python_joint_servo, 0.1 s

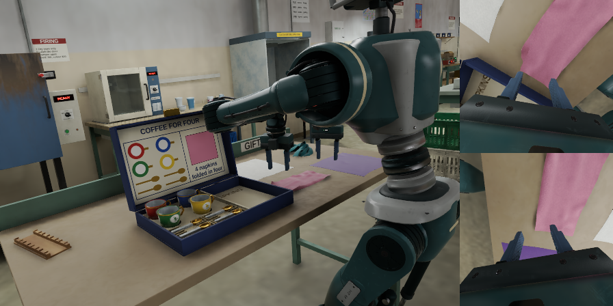R joints 93 61 -115 128 -103 69 -41, 340 -227 90, 2 4 -100, 94 34 3, 54. L joints 77 13 -93 94 -105 82 13, 414 -28 91, 3 -5 -100, -94 -35 -1, 54. Torso joints 421. Base. Camera -371 860 449, 74 -63 -24, -66 -75 -10
right.servo_j([1.620, 1.070, -2.001, 2.240, -1.804, 1.212, -0.714])
right.gripper.move(0.054)
left.servo_j([1.346, 0.220, -1.620, 1.646, -1.825, 1.432, 0.225])
left.gripper.move(0.054)
torso.move(0.421)
base.move(0.000, 0.000, 0.000)

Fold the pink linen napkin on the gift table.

right.servo_j([1.626, 1.022, -2.038, 2.267, -1.839, 1.223, -0.775])
left.servo_j([1.336, 0.166, -1.611, 1.528, -1.817, 1.445, 0.310])
